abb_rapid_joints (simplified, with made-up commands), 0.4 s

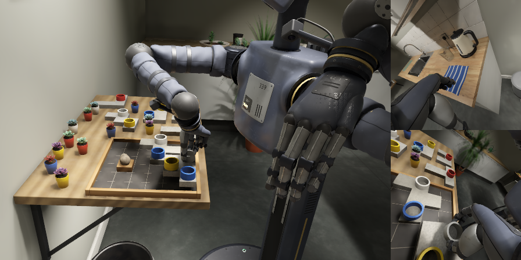R joints 92 16 -102 120 114 -99 -119, 287 -78 929, 7 0 -100, -72 -70 -6, 36, tips 15 21 124, 23 72 125, 6 72 124, -10 43 56, -22 42 51. L joints 120 95 -66 133 91 -113 57, 317 412 1190, 0 0 -100, -90 -44 0, 96, tips 15 12 123, 21 -106 124, 4 -106 125, -13 -107 122, -28 -104 102. Torso joints 681. Camera 591 691 1410, -35 -83 -43, -93 36 6
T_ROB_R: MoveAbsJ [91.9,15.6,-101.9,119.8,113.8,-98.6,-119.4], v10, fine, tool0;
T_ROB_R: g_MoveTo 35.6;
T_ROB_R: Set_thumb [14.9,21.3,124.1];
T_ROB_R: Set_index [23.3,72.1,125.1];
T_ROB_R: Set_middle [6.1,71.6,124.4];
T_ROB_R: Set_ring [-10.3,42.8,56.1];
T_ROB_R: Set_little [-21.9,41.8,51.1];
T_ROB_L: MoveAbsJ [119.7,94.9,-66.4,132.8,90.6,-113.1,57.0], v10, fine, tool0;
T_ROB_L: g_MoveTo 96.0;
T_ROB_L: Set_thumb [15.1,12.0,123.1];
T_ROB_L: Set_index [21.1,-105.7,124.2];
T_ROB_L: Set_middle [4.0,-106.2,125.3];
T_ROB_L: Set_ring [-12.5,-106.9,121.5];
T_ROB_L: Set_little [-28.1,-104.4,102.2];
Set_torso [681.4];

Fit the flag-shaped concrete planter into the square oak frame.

T_ROB_R: MoveAbsJ [90.9,15.6,-102.7,119.9,112.2,-98.0,-119.3], v30, fine, tool0;
T_ROB_R: g_MoveTo 21.1;
T_ROB_R: Set_thumb [19.5,60.6,108.3];
T_ROB_R: Set_index [21.2,52.0,119.1];
T_ROB_R: Set_middle [5.1,54.6,119.4];
T_ROB_R: Set_ring [-10.7,42.3,55.5];
T_ROB_R: Set_little [-21.5,41.8,51.1];
T_ROB_L: MoveAbsJ [119.8,95.0,-66.4,132.8,90.6,-113.1,57.0], v10, fine, tool0;
